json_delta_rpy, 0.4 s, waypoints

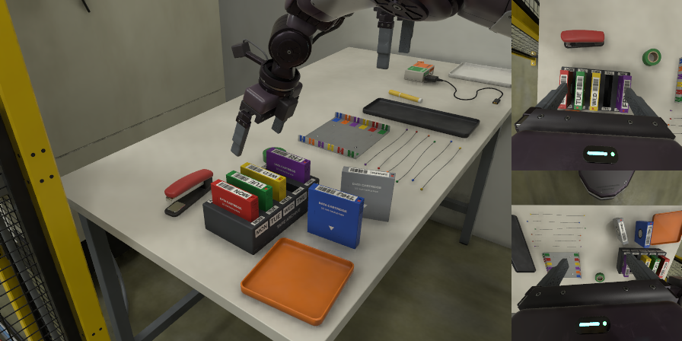R 494 -131 312, 0 0 -100, 0 100 0, 110. L 669 83 183, 37 -4 -93, -11 -99 0, 110. Camera 239 697 550, 50 -70 -51, -82 -56 -4

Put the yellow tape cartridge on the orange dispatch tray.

{"right": {"position": {"x": 0.1, "y": 0.1, "z": 0.0}}, "left": {"position": {"x": -0.2, "y": 0.5, "z": -40.9}, "rotation": {"roll": 0.3, "pitch": -0.4, "yaw": 0.0}, "grip": 0.44}}
